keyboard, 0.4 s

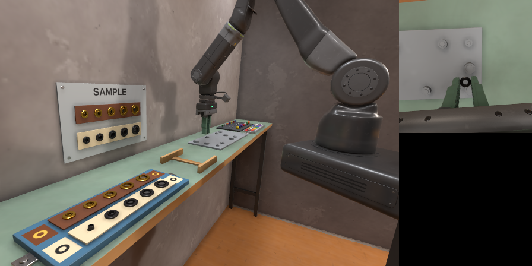R 36 182 871, 1 100 0, -46 1 -89, 19. Base. Camera 244, 1 22 98, 100 -5 0

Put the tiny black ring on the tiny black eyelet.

> a36 r1 s107 x19
